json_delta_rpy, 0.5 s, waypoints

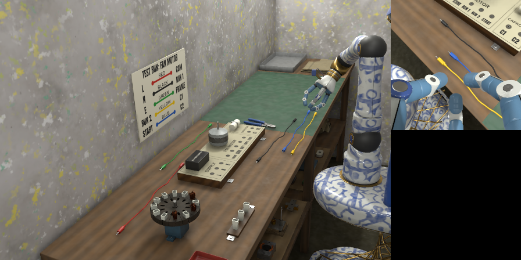R 309 -176 183, 46 54 -71, 34 -84 -42, 24, tips 0 -21 146, 17 10 147, -17 10 147. Base. Camera -46 1562 866, 43 -80 -41, -89 -45 -6

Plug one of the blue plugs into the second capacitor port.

{"arm": {"position": {"x": 65.9, "y": 21.7, "z": -100.2}, "rotation": {"roll": 19.9, "pitch": 27.4, "yaw": 7.2}, "thumb": {"thumb_x": 0.0, "thumb_y": 0.2, "thumb_z": 0.3}, "index": {"index_x": -0.3, "index_y": -0.1, "index_z": -0.1}, "middle": {"middle_x": 0.3, "middle_y": -0.1, "middle_z": -0.1}}, "base": {"forward": 0.2, "left": 0.1, "turn_left": 0.0}}
